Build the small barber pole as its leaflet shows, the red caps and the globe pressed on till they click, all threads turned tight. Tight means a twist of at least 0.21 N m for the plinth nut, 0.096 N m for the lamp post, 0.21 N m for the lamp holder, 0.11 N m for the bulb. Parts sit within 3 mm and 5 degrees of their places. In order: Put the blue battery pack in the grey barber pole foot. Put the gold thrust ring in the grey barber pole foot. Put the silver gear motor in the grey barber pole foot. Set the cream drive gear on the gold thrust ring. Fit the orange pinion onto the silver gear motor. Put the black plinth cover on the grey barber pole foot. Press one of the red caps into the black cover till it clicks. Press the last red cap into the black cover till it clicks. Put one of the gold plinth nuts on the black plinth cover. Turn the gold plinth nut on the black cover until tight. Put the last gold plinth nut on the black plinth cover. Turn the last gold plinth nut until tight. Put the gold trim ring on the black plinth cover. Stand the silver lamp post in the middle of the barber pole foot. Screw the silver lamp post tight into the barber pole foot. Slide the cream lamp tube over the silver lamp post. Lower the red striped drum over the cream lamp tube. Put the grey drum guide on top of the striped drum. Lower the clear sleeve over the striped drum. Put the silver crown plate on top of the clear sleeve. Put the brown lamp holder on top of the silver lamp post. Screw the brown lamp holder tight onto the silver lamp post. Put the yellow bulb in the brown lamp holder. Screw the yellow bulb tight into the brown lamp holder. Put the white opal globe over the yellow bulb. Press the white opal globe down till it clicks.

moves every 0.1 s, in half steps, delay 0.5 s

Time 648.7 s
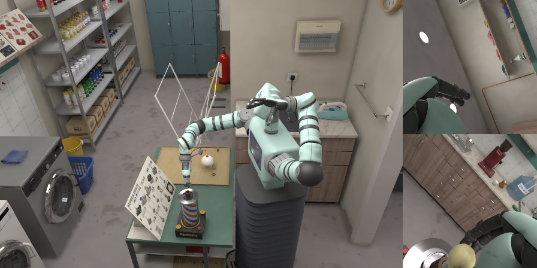C535 R463784546501600501491501400025t513520604i520558605m505557605e478759637 L541659502430521432569544443081t513510603i518411604m503410605e580691454

hold
hold
R501498504498500498500
R501498506493500497500
R502498508491500498500
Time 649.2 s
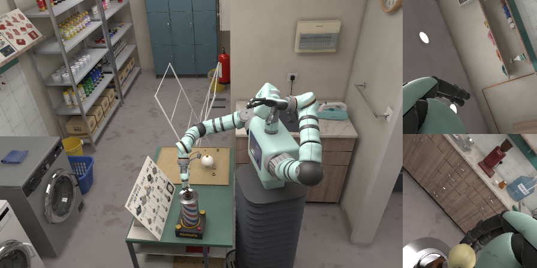C535 R461787544500600501491501400025t513520604i520558605m505557605e478762635 L542658502430521432569544443081t513510603i518411604m503410605e580691454

R502498510491500498500
R504502507493500497500
R503504504495500497500
R502506502
R502508502
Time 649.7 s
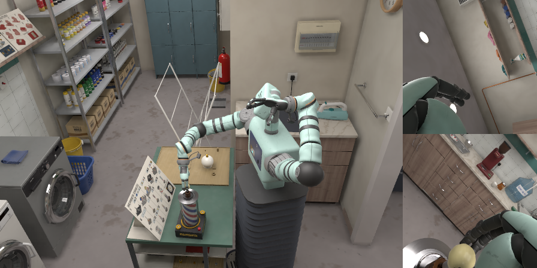C535 R461788544501600498491498400025t513520604i520558605m505557605e479764637 L541659502430521432569544443081t513510603i518411604m503410605e580691454

R502506502
R502504502
hold
hold
hold
